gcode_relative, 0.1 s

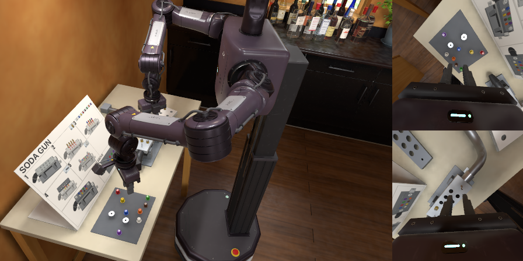R 391 -59 989, 0 0 -100, -87 -49 0, 24. L 445 321 1015, 0 0 -100, 49 -87 0, 25. Base. Camera 314 929 1812, -9 -75 -66, -100 5 9

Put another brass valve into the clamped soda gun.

T1 G91 G1 X-4.4 Y-22.6 Z-0.2
T2 G91 G1 X0.0 Y-0.6 Z0.2
